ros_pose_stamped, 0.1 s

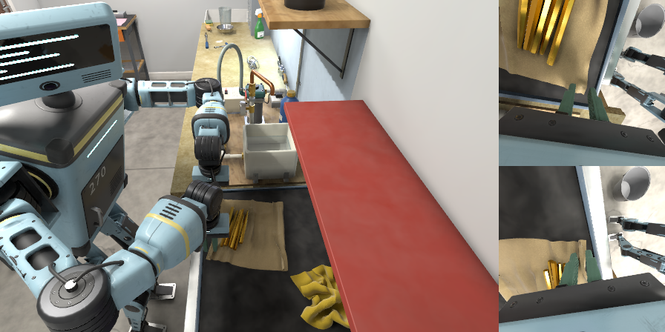R 442 -161 33, -1 0 -100, -99 -14 1, 15. L 415 32 29, 0 0 -100, -99 -12 0, 24. Base. Camera 590 -599 746, -6 74 -67, 100 9 0
right_pose: {position: {x: 0.4422, y: -0.1608, z: 0.0331}, orientation: {x: 0.755, y: -0.655, z: -0.003, w: 0.006}}
right_gripper: {position: 0.0150}
left_pose: {position: {x: 0.4153, y: 0.0316, z: 0.0285}, orientation: {x: 0.750, y: -0.662, z: -0.002, w: 0.001}}
left_gripper: {position: 0.0240}
base: {forward: 0.0000, left: 0.0000, turn_left: 0.000}

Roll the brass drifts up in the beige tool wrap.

right_pose: {position: {x: 0.4422, y: -0.1608, z: 0.0271}, orientation: {x: 0.756, y: -0.655, z: -0.003, w: 0.006}}
left_pose: {position: {x: 0.4153, y: 0.0316, z: 0.0245}, orientation: {x: 0.750, y: -0.662, z: -0.002, w: 0.001}}
